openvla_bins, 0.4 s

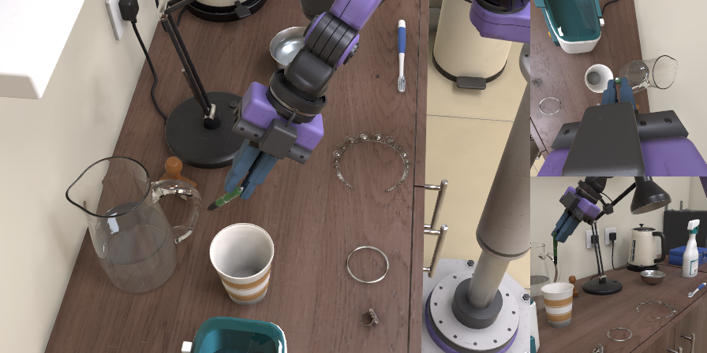R -31 8 893, -48 73 49, -88 -40 -27, 11. Camera 980, -5 -59 -80

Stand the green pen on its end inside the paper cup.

122 136 128 95 189 144 0
